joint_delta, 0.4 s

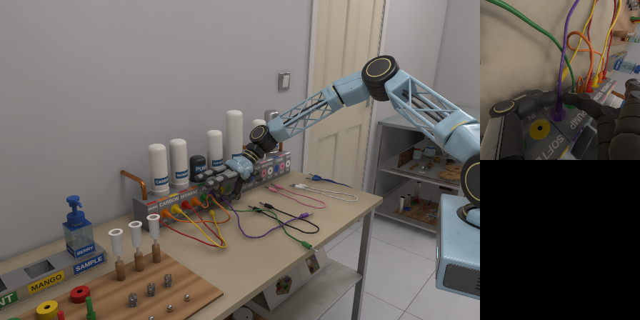R joints 49 66 50 87 3 36 -98, 869 -58 848, 33 65 -69, 18 67 72, 6, tips 0 -17 157, 30 119 162, 0 12 159, -30 119 162. Torso joints 455. Base. Camera 244 987 1415, 43 -84 -33, -89 -46 0

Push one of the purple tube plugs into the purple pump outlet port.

R491507497477498513503494t500521487i500487509m500467474r500487509 B500500500
